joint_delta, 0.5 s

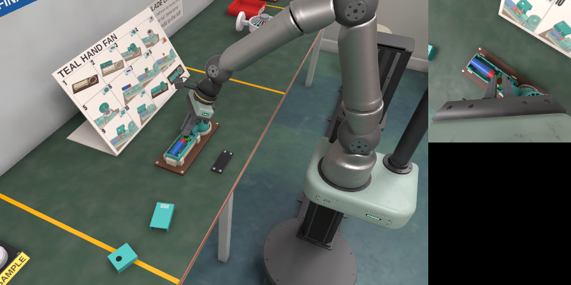R joints 81 12 5 119 25 27 -48, 200 -479 72, 30 -35 -89, -76 -65 0, 11. Torso joints 467. Base. Camera 880 -61 775, -65 -31 -69, -43 90 0

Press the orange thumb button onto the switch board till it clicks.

R499500498501499502502510 B500500500
